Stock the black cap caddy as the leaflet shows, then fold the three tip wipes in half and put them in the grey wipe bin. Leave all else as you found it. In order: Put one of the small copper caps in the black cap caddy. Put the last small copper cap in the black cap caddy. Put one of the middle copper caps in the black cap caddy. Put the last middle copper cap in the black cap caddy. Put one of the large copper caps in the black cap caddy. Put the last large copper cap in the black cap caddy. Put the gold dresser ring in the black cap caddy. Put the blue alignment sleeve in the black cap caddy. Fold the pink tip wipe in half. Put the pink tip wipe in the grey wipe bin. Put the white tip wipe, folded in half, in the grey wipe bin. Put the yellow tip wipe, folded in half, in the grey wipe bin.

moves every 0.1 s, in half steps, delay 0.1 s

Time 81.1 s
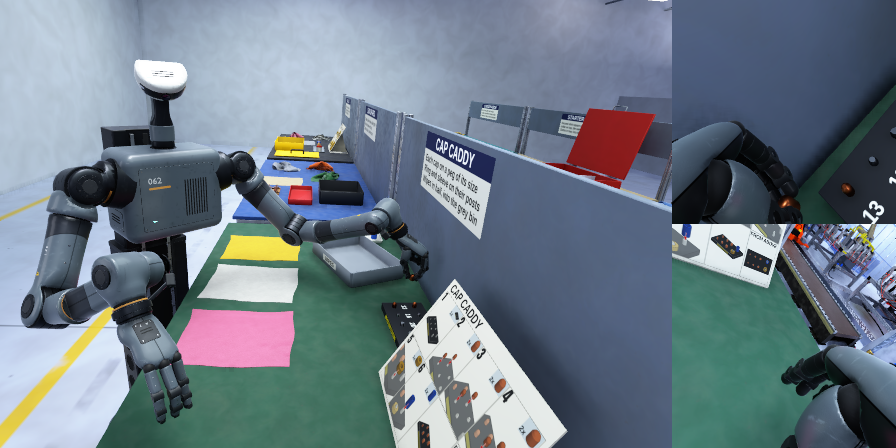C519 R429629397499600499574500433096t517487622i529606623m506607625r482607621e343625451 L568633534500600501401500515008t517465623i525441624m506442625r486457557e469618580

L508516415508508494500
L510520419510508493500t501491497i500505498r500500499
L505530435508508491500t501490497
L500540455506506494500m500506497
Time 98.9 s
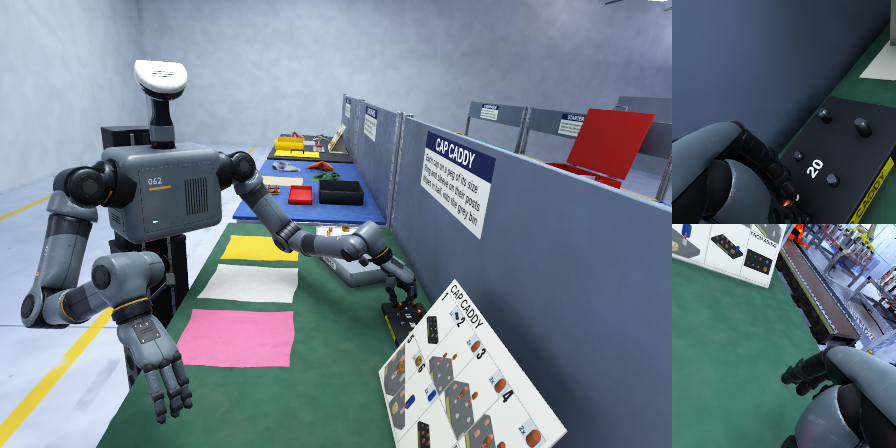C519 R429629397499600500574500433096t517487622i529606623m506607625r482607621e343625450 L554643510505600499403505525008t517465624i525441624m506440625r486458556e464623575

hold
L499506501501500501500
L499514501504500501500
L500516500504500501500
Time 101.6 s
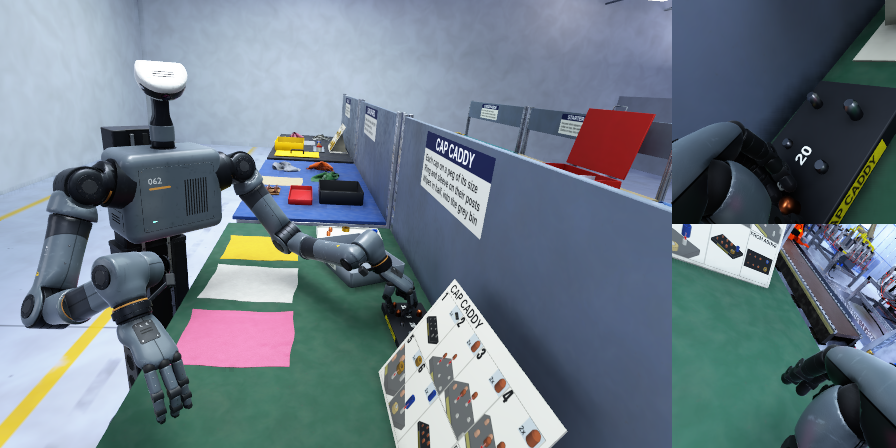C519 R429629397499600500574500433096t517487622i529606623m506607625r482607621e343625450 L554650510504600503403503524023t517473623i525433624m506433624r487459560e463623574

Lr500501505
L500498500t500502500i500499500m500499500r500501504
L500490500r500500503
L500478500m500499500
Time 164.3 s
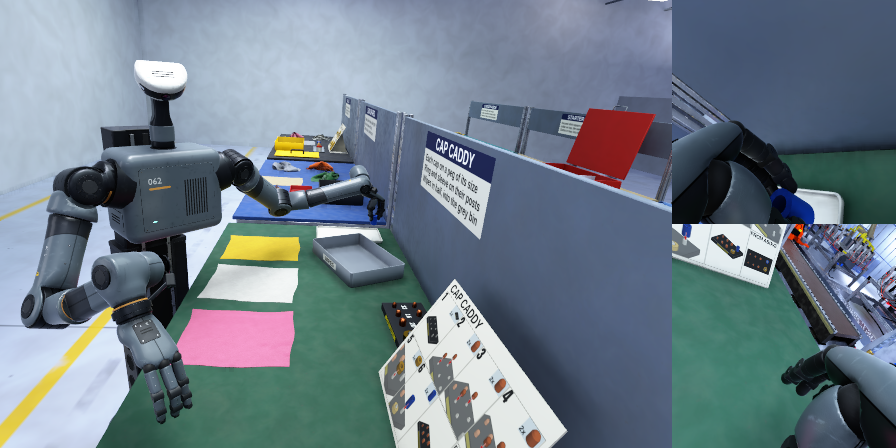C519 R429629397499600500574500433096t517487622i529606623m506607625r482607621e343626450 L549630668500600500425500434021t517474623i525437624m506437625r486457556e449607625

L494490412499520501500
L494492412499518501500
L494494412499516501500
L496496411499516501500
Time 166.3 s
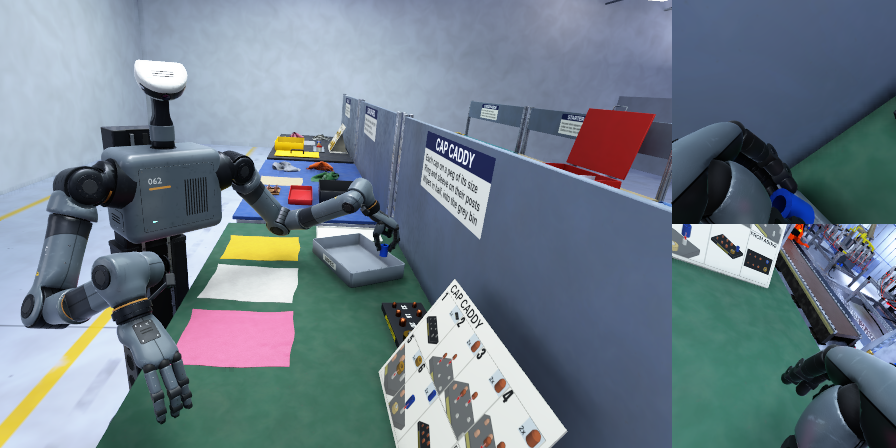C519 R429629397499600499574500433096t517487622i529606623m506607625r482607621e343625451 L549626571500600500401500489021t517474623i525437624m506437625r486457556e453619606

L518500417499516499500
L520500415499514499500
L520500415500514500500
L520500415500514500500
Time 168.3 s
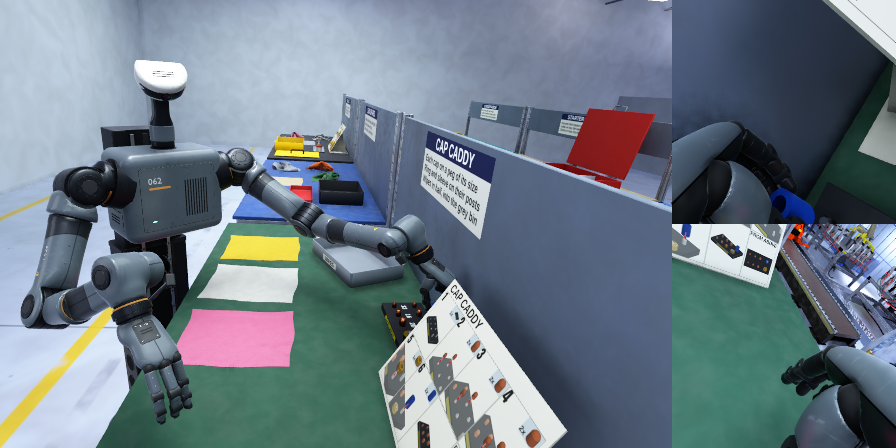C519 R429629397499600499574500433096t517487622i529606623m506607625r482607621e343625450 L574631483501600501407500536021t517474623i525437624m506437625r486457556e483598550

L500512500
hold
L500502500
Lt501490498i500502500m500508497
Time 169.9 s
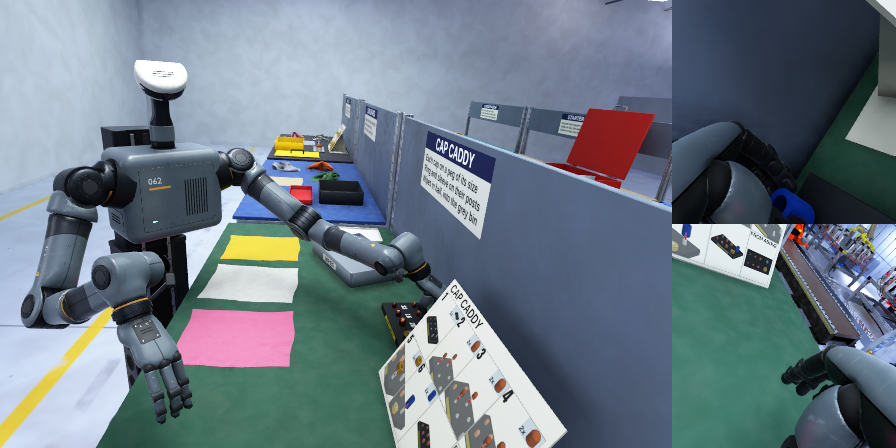C519 R429629397499600500574500433096t517487622i529606623m506607625r482607621e343625450 L574642482502600501407501536021t518474623i525437625m506437625r486457556e481600549

L500514500
L500514500
L500512500
L500510500
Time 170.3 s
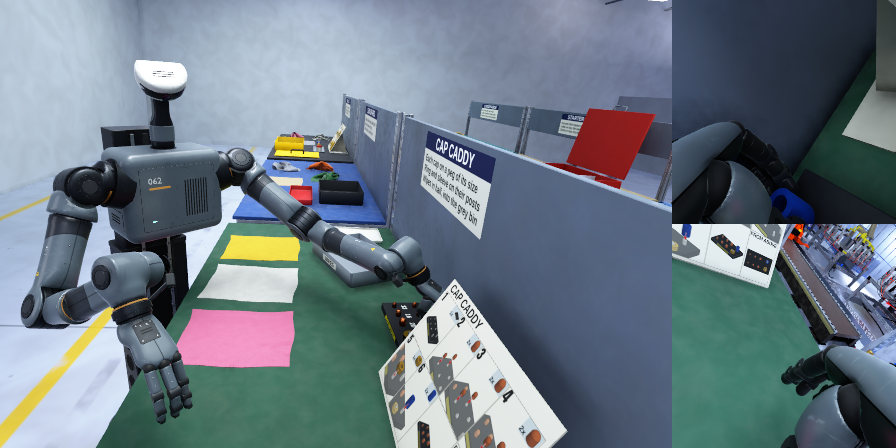C519 R429629397499600500574500433096t517487622i529606623m506607625r482607621e343625450 L574645482502600501407501536021t518474623i525437625m506437625r486457556e480600548

L500508500
L500506500
L499508501
hold
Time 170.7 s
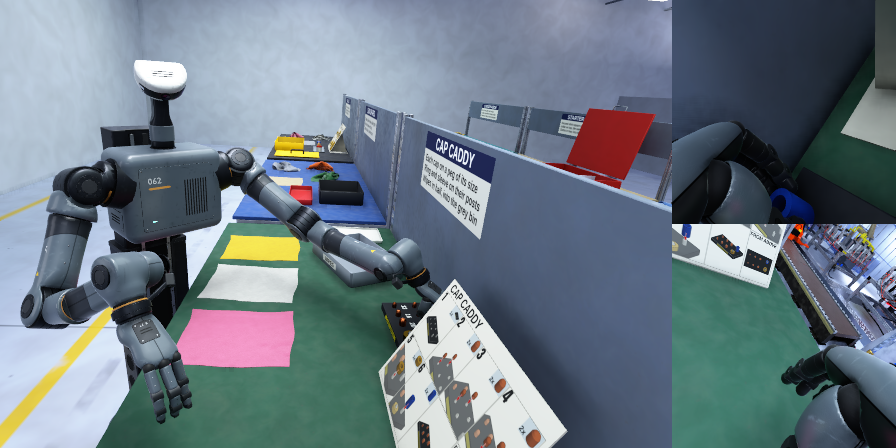C519 R429629397500600500574500433096t517487622i529606623m506607625r482607621e343625450 L574646482502600501407502536020t518474623i525437625m506437624r486457556e480600548

hold
L500504500t499493498m500506497
Lt500498500i500501500m500502500
L499502501t500501500i500499500m500499500
L499502501t500501500i500498500
Lt500501500i500497500m500498500
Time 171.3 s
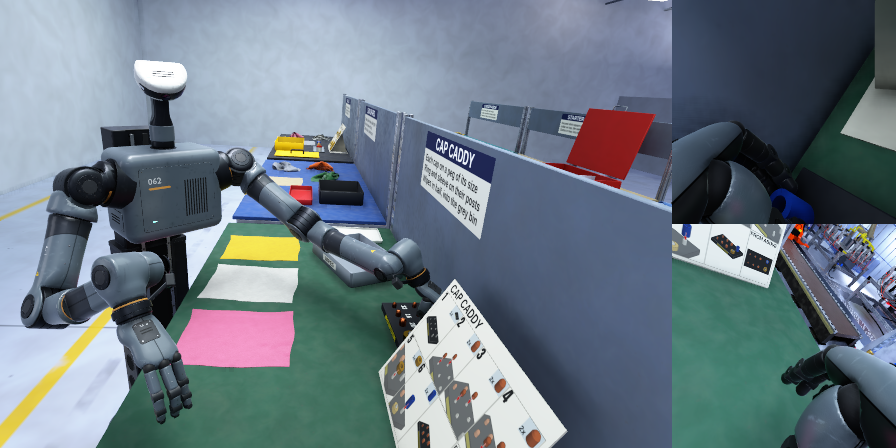C519 R429629397500600500574500433096t517487622i529606623m506607625r482607621e343625450 L574646482502600501407501536022t517475624i525437625m506436625r486457556e480601548

Lt500502500i500497500m500498500
Lt500505500i501493500m500492500r500501502
Lt500507500i501491500m500491500r500501505
Lt500504500r500501505
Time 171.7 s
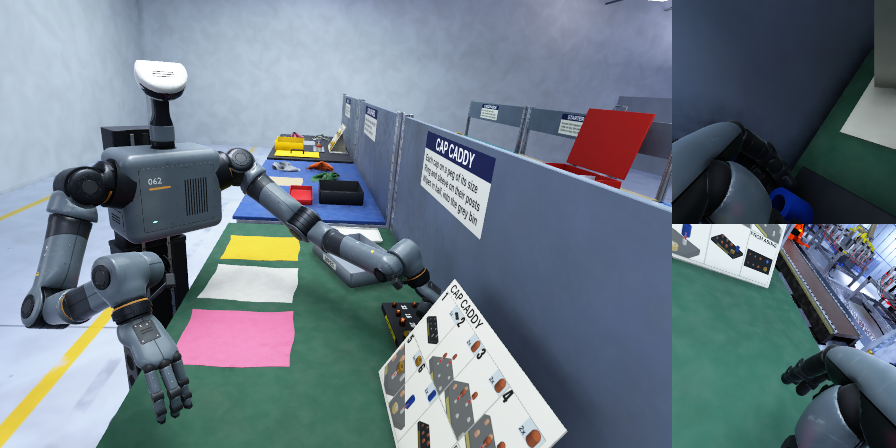C519 R429629397499600500574500433096t517487622i529606623m506607625r482607621e343625450 L574647482502600501407501536029t518478624i525433625m506433625r486458557e480601548

Lt499501500r500501506
Lr500501505e504496504
Lr500501504e513490516
Le520482525
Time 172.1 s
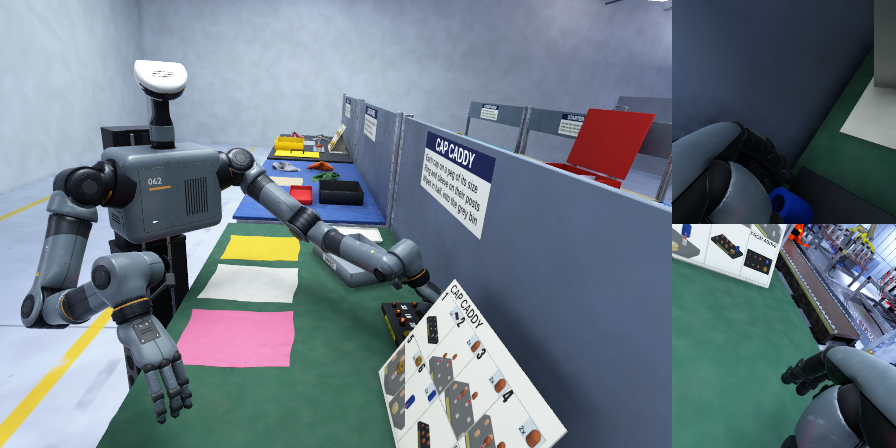C519 R429629397500600500574500433096t517487622i529606623m506607625r482607621e343625450 L574647482502600501407501536040t517481624i526425625m506426625r487459564e480600548

Lr500500501e521478527
L500498500r500500501e521476524
Le521474524
Le521470521
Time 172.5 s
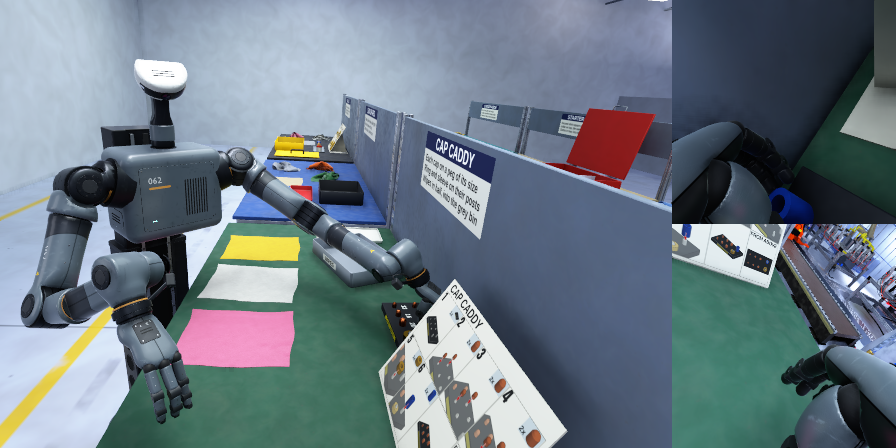C519 R429629397499600500574500433096t517487622i529606623m506607625r482607621e343625451 L574647482502600501407501536039t517481624i526425625m506426625r487460566e485596554

Le520466517
Le518464516
Le517464511
Le514462508
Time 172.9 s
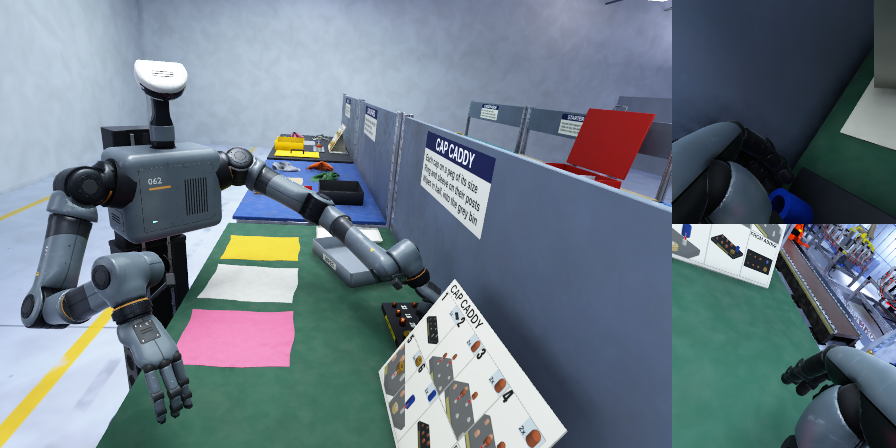C519 R429629397500600500574500433096t517487622i529606623m506607625r482607621e343625450 L573647482502600501407501536039t517481624i526425625m506426625r487460567e489589558

Le514460506
Le513460501
Le510460499
Le507460496
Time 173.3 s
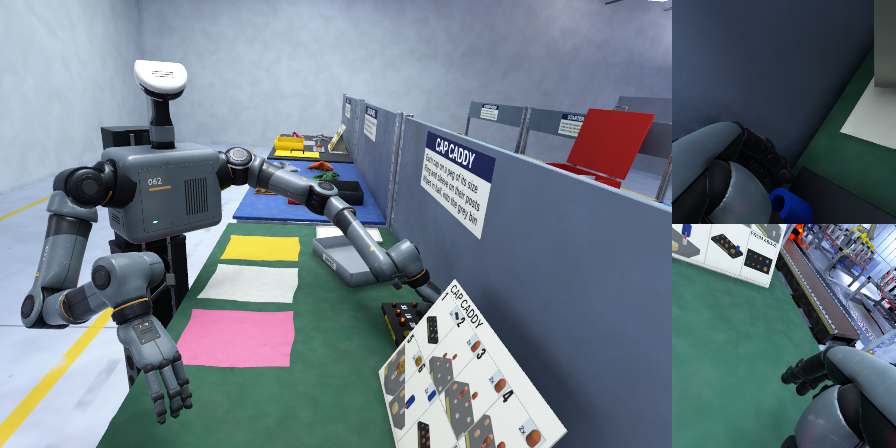C519 R429629397499600500574500433096t517487622i529606623m506607625r482607621e343626450 L573647482502600501407501536039t517481624i526425625m506426625r487460567e492580559

Le506462494
Le506462489
L500500500e503462486
Rt500503501i500497501m500496500r500496500 L500496500t500503500i500497500m500496500e501464487
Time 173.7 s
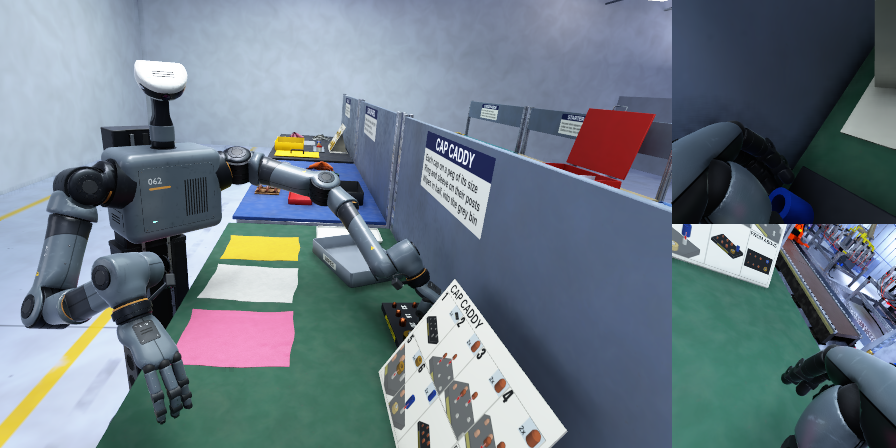C519 R429629397499600500574500433096t517487622i529606623m506607625r482607621e343625450 L574647482502600501407501536039t517481624i526425625m506426625r487460567e494572557

R500500503t500509502i499491501m500491500r501491500 L500490500499500501500t500508500i501492500m500492500e500476497
R500500503500498500500t500511501i499489501m500488500r501488500 L500478500
R501500507500496500500t500511501i499488500m500488500r501489500 L500460500
R501502510500494500500t500511500i499489500m500488500r501488500 L494446503
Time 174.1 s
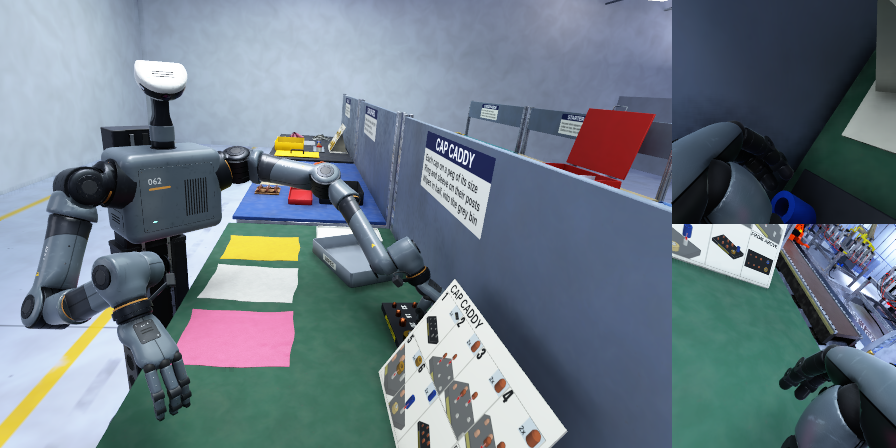C519 R429629397499600500575500434086t517495624i528597625m506599625r483598621e343626451 L574644482501600500407501536052t517487624i527419625m506419625r487460567e494566556

R501502513500492500500t500511500i499489500m500488500r501488500 L475442509
R500502514500492500500t500504500i500498500m500499500r501494500 L456448516500500503500
R500500514500492500500t500499500i500500499m500499500r500499500 L442458519e500452557
R501500513500492500500t500503500i500497500m500497500r500498500 L432470520499498501500
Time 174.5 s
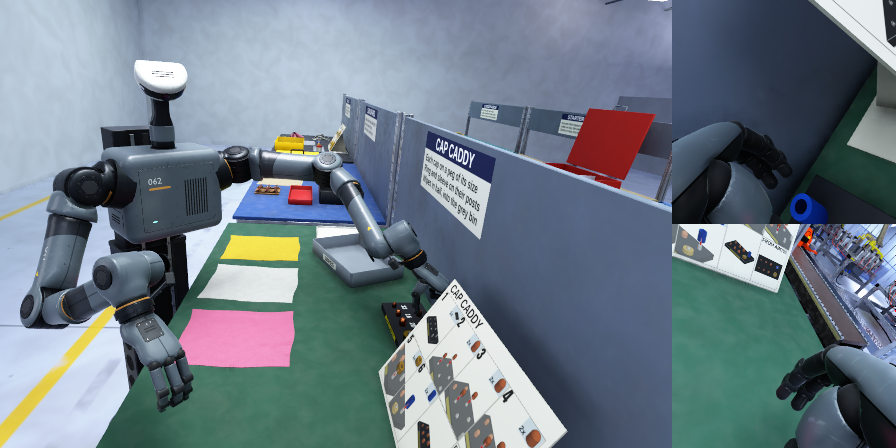C519 R429629400499600500578500438062t517507624i527585625m506586625r484584621e342626451 L569633484501600500407501536055t516489624i527417625m506418625r487460567e495558565

R503502511500492500500r500498500 L428482516500498503500
R503504511500492500500 L425488510
R501502513500492500500t500503500i500497500 L422492507500498503500
R501502513500492500500t500514499i499492499m500495499 L422494504
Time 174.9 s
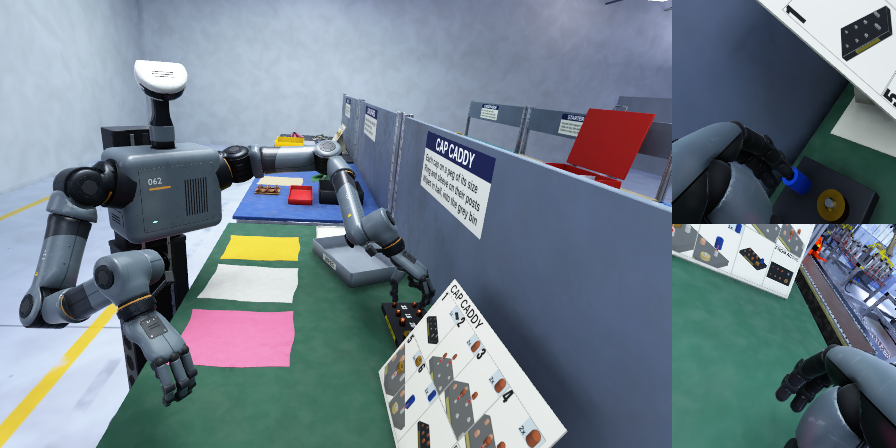C519 R430630403499600499582500443057t517509624i527582625m506583625r484583621e341626452 L553628487501600500406501535055t516489624i527417625m506418625r487460567e494551576

R501502513501492499500t500501500i500501500m500500499 L422496502501498501500
R501502513501492499500m500501500 L421498500501498501500
R500502511500492500500 L422498499500498500500e496486513
R501502513500492500500 L422498499500498500500
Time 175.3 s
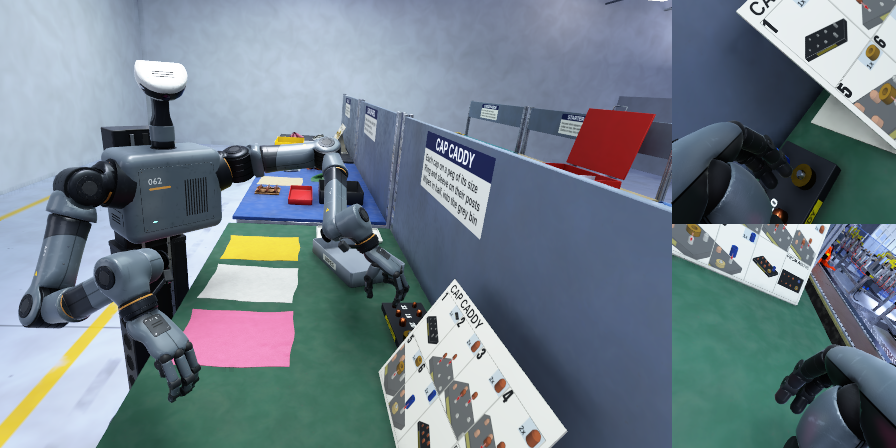C519 R430630406500600500585500448051t517514624i527581625m506582624r484583621e340626452 L536626488500600500406500533055t516489624i527417625m506418625r487460567e493549582

R501502513500494500500 L422496496501498501500
R501502513500494500500 L424498497500496503500
R503502511500492500500 L424498495
R503502511500492500500 L424500495501498501500
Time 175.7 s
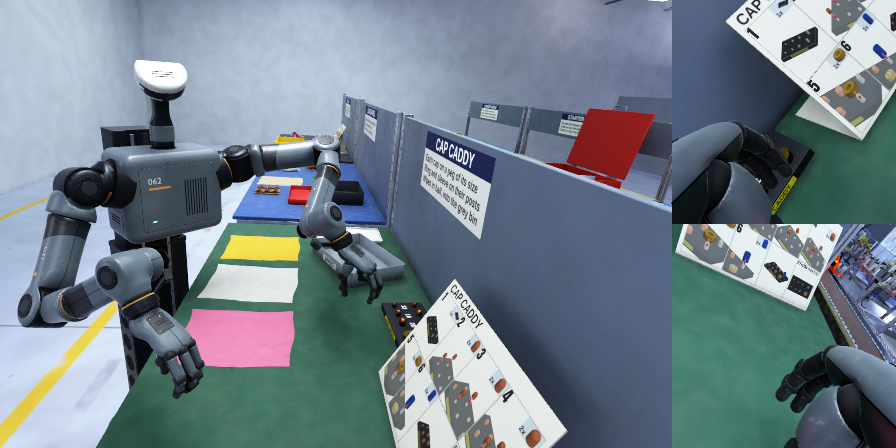C519 R431631408500600500588500453055t517511624i527583625m506583624r484583621e339627453 L518626487500600499405501531055t516489624i527417625m506418625r487460567e493548583

R501502513500492500500 L422500493
R501502513500492500500 L422500493501498501500
R501502513500492500500 L424500495e503498472
R501502513500492500500 L424500492500498500500e504498467
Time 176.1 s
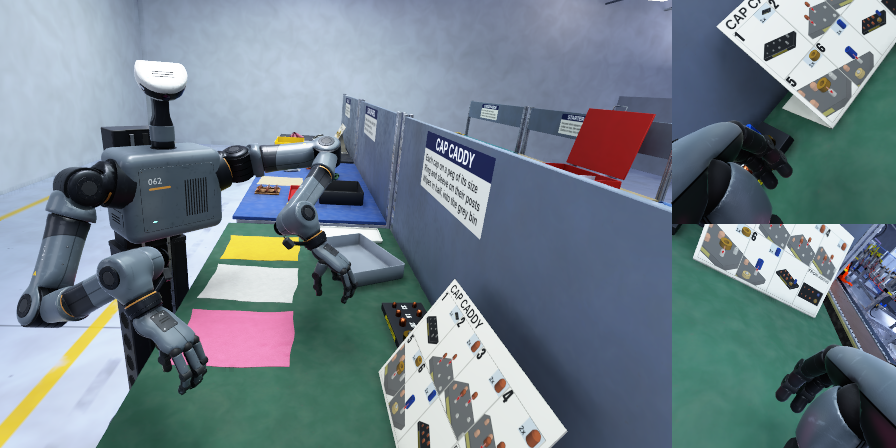C519 R431631411500600500591500458055t517511624i527583625m506583624r484583621e338627453 L501626486500600500404500529055t517489624i527417625m506418625r487460567e494548580

R501502513500492500500 L424502489500496500500e504504459
R501502513501492499500 L424504489
R501502513501492499500 L424506486501498501500
R501500513500492500500 L425506482501496501500
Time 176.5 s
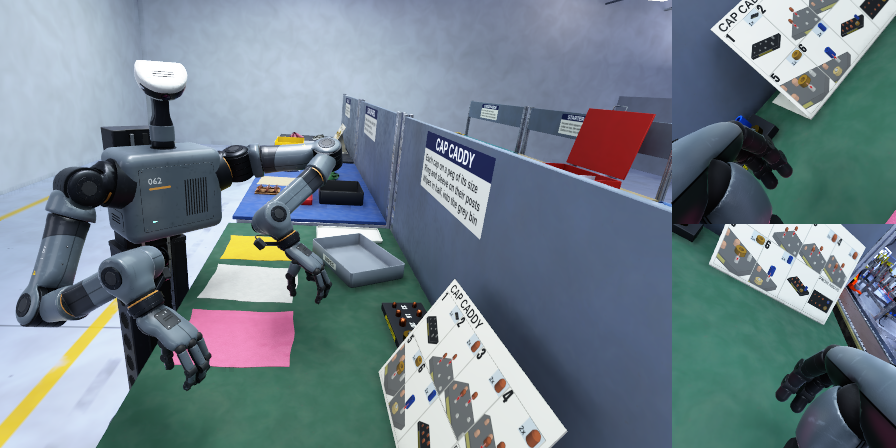C519 R431632414500600500593500464055t517511624i527583625m506583624r484583621e337627454 L484626484500600499404500527055t517489624i527417625m506418625r487460567e495549571

R503502514500492500500 L426508480
R503502511500492500500 L426512480500498500500e493510431
R503502511500492500500 L428512479500498500500e490514431
R501502513500492500500 L428512476500498500500e484520428
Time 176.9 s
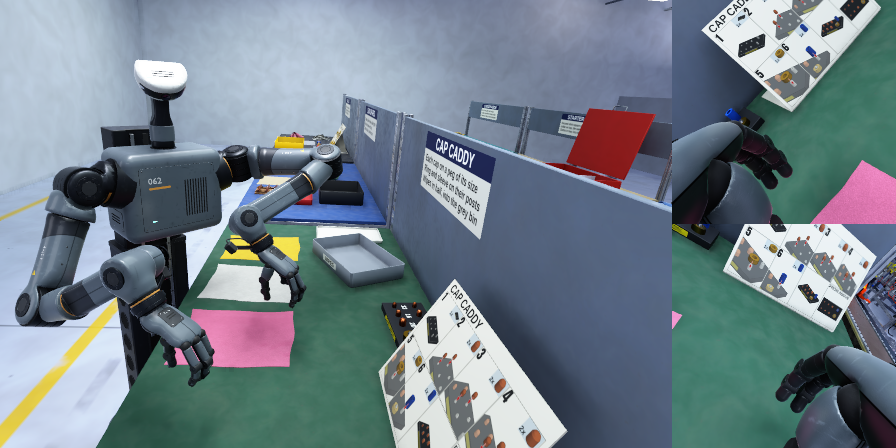C519 R432632417500600500595500470055t517511624i527583625m506583624r484583621e337627454 L468628480500600500403500525055t517489624i527417625m506418625r487460567e494552557

R501502513500492500500 L428516476500496500500e479526425
R501502513500492500500 L432514475e479520431
R501502513500494500500 L438514478500498500500
R501502510500496500500 L449512480
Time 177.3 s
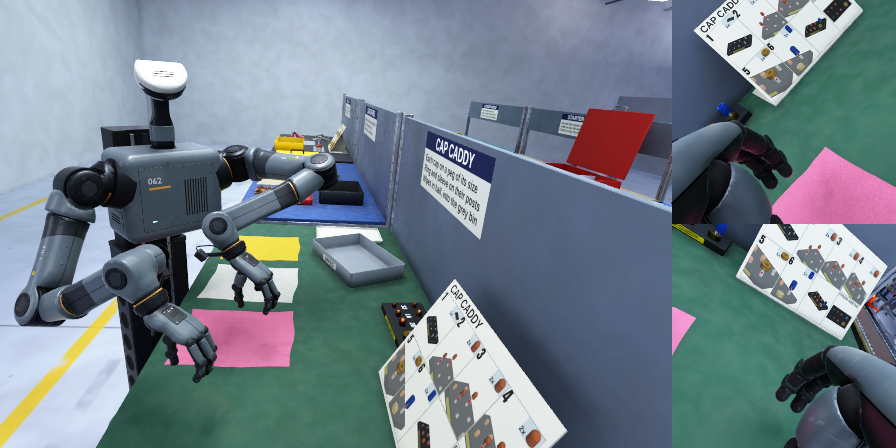C519 R432633419500600500597500476055t517511624i527583625m506583624r484583621e336627454 L452631474500600500403500523055t517489624i527417625m506418625r487460567e490557541

R501502507501496499500 L466508486
L482504493
L492502497
hold
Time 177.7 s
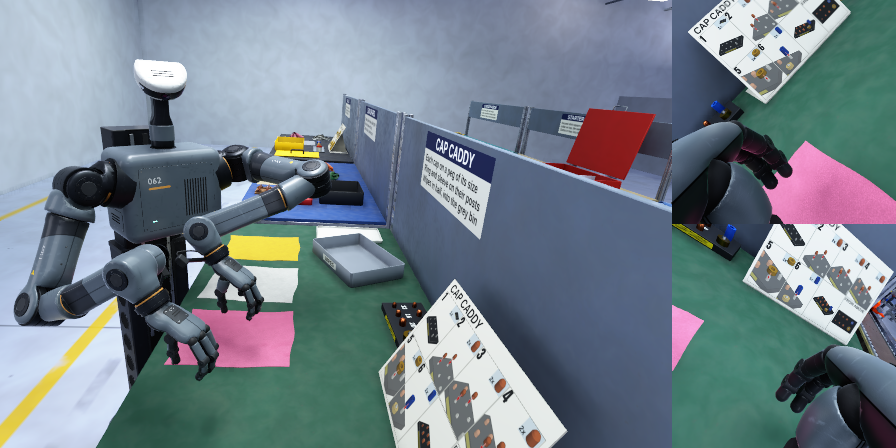C519 R433633421501600500598499479055t517511624i527583625m506583624r484583621e336627455 L444633471500600500402500522055t517489624i527417625m506418625r487460567e486560533

hold
hold
B496500506
B485500521
L499498504500498500500 B473499540
